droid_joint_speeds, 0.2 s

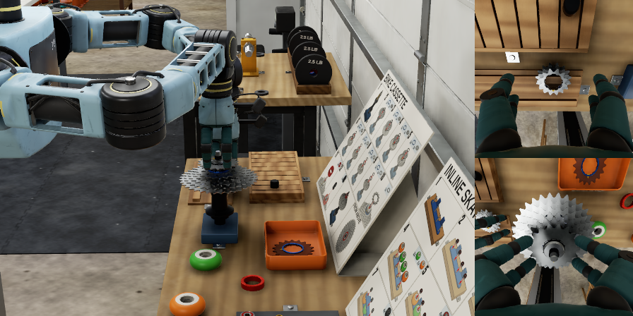R joints 88 27 -83 101 -91 97 -17, 442 -53 149, 0 0 -100, 1 -100 0, 54, tips 19 -35 118, 19 35 118, -19 35 117, -19 -35 118. L joints 85 42 -96 106 -96 82 -25, 449 140 55, 0 0 -100, 0 -100 0, 112, tips 19 66 131, 19 -66 131, -19 -66 131, -19 66 131. Torso joints 705. Base. Camera 502 -1459 682, -1 94 -35, 100 1 -2

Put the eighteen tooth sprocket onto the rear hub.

[-0.03, 0.00, -0.03, 0.00, -0.04, -0.04, 0.00, 0.65, 0.000, 0.000, 0.000, 0.000, 0.000, 0.000, 0.000, 0.000, 0.000, 0.000, 0.000, 0.000, 0.00, 0.00, 0.00, 0.00, 0.00, 0.00, 0.00, 0.00, 0.000, 0.000, 0.000, 0.000, 0.000, 0.000, 0.000, 0.000, 0.000, 0.000, 0.000, 0.000, 0.000, 0.000, 0.000, 0.00]
